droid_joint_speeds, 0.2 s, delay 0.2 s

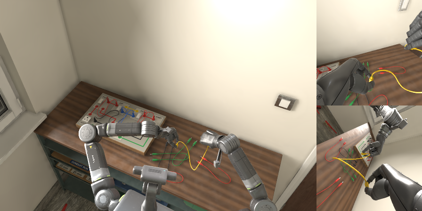R joints 129 42 -75 95 110 -75 -37, 507 -106 1145, 51 -3 -86, 2 100 -3, 1, tips 12 35 124, 16 57 126, 7 45 64, -10 42 58, -21 42 52. L joints 132 46 -89 113 96 -66 85, 473 56 1077, -7 -53 -85, -100 1 7, 2, tips 15 -35 124, 16 -59 125, 6 -45 65, -10 -43 58, -22 -41 52. Torso joints 169. Base. Camera -387 -254 2364, 61 30 -74, 46 -89 2

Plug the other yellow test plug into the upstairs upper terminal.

[0.00, 0.00, 0.00, 0.00, 0.00, 0.00, 0.00, 1.00, 0.000, 0.000, 0.000, 0.000, 0.000, 0.000, 0.000, 0.000, 0.000, 0.000, 0.000, 0.000, 0.000, 0.000, 0.000, 0.01, 0.00, 0.01, -0.01, 0.01, -0.01, 0.00, 1.00, 0.000, 0.000, 0.000, 0.000, 0.000, 0.000, 0.000, 0.000, 0.000, 0.000, 0.000, 0.000, 0.000, 0.000, 0.000, 0.000, 0.000, 0.000, 0.00]
